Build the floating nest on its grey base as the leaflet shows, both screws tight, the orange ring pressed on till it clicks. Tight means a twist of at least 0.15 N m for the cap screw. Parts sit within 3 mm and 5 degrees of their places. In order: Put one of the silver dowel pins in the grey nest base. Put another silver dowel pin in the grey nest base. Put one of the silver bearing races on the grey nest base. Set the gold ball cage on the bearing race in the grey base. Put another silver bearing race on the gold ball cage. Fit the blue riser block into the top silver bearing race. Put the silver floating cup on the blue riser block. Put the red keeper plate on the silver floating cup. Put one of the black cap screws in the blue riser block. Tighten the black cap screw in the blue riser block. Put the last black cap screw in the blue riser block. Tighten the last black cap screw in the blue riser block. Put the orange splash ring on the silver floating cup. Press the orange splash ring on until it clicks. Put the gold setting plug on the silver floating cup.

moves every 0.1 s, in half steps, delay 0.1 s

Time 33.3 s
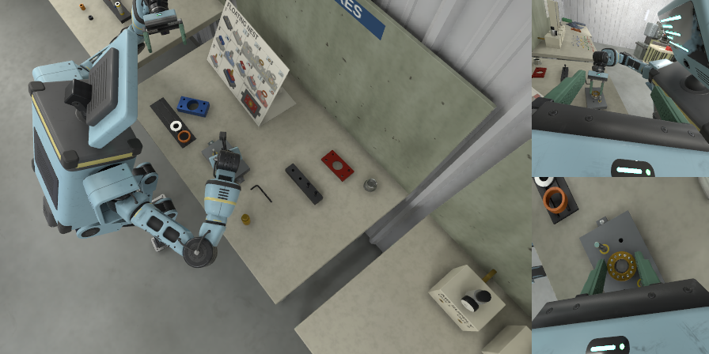C569 R444836404479585549592500540048e435803304 L405759472527508404404498472110e342816526

R500518500
hold
hold
hold
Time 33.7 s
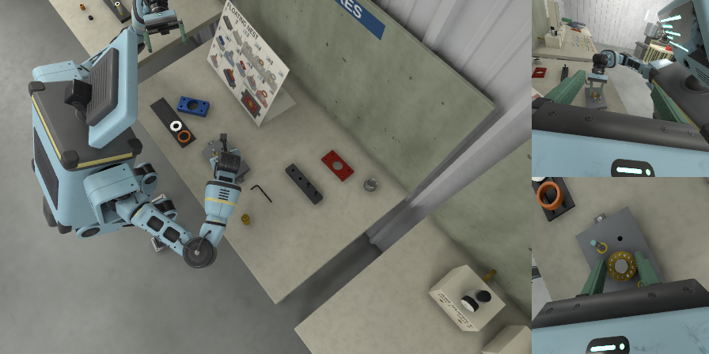C569 R444839404479585549592500540048e435804304 L405759472527508404404498472110e342816526

R500500500498500499510
hold
R500500500500500500500
hold
R498488499
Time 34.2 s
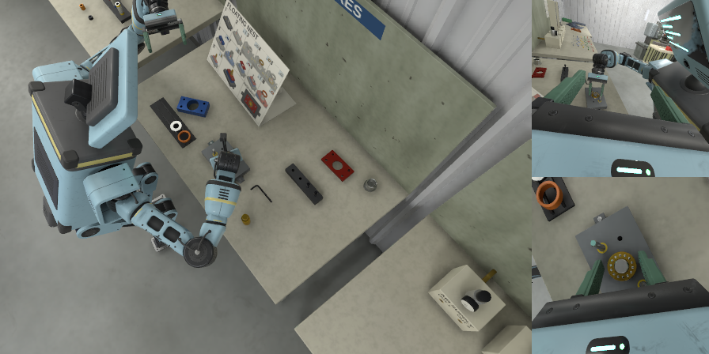C569 R444838404479585548592500540058e435803304 L405759472527508404404498472110e342816526

R498468501
R484458512500498500500
R458462531500494500500
R434474549500490500504
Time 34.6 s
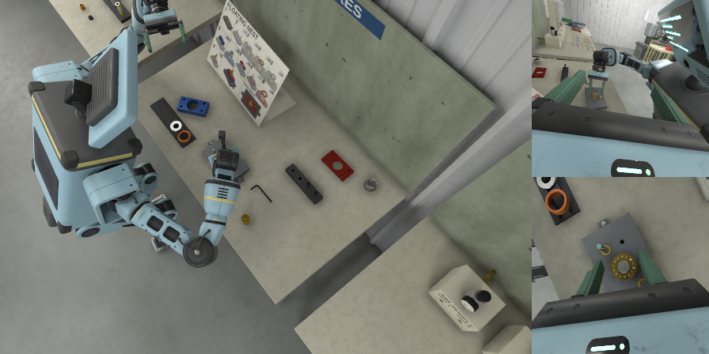C569 R442833405479585549592500540058e436802305 L405759472527508404404498472110e342816526

R421488558500490500500e530500555
R415496563500488500500e532502561
R413500564502488501500e531506572
R413500562501488502503e529508579
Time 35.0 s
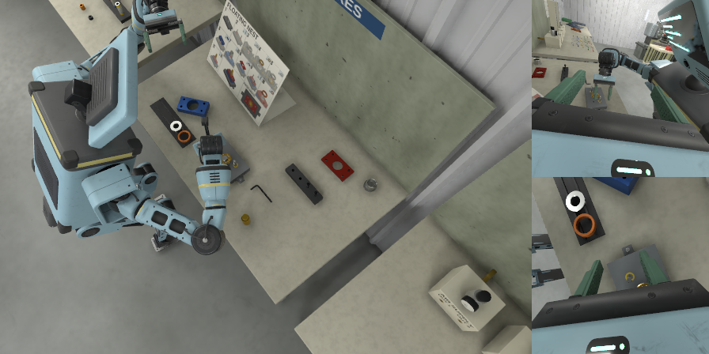C569 R426830417476585547588500547062e442803316 L405759472527508404404498472110e342816526

R413500562499488502500e528506589
R413498562500488500500e524504597
R411500562500488500500e519502601
R416500561502488501504e510500603
